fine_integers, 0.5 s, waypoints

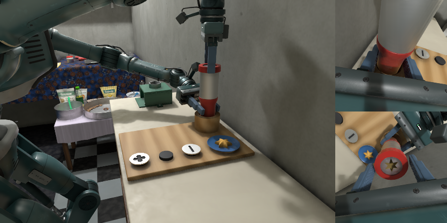R 586 -113 214, 0 0 -100, 36 93 0, 72. L 587 -119 81, 13 -96 -25, -99 -14 0, 47. Base. Camera 265 -712 352, 28 88 -39, 95 -31 -3
58568,-11306,21416,-5729,-30839,-13,7175,58713,-11894,8070,15094,-13152,11633,4707,0,0,0

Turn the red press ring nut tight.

58633,-11273,21439,2134,-31282,-15,6160,58736,-11904,8006,15124,-13143,11591,3900,0,0,0
